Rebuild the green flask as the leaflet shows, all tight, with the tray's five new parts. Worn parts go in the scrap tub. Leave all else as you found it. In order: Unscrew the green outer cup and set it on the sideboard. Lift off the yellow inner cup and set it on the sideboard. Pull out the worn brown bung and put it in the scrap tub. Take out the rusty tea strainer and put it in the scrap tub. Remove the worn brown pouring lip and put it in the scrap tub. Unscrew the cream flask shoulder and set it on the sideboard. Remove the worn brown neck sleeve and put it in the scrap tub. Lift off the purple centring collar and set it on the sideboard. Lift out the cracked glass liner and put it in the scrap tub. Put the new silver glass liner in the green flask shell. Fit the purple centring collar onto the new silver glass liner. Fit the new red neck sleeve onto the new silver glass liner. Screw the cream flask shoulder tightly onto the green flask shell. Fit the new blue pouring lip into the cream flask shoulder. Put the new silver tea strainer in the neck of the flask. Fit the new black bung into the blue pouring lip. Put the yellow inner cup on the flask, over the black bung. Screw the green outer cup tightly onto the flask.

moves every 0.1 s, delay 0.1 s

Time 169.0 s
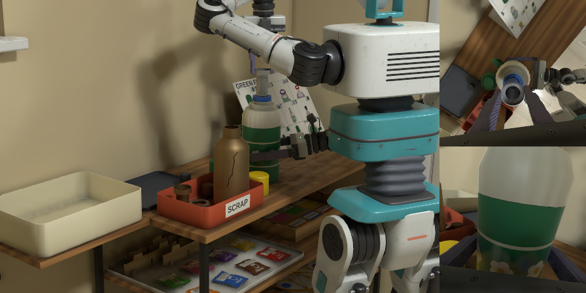C515 R522654793402517507507500600123e660622792 L530591793500600500599500511048e490542732

hold
hold
L500506499
L500514499
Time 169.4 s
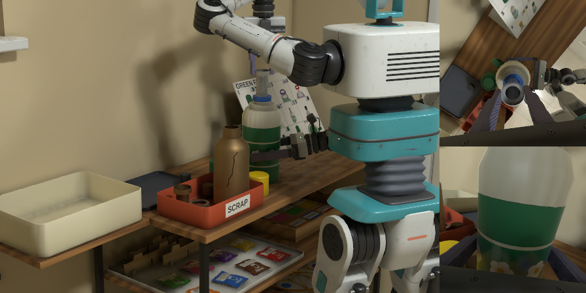C515 R522654793402517507507500600123e660622792 L530592793500600500599500511048e490542732

L500523500
L500528500
L500527499
L500521499
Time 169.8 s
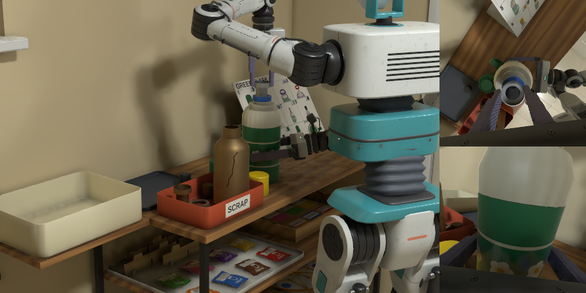C515 R522654793402517507507500600123e660622792 L529604793500600500599500511048e488547732

L500514500
L500509500
L500505500500500501500
hold
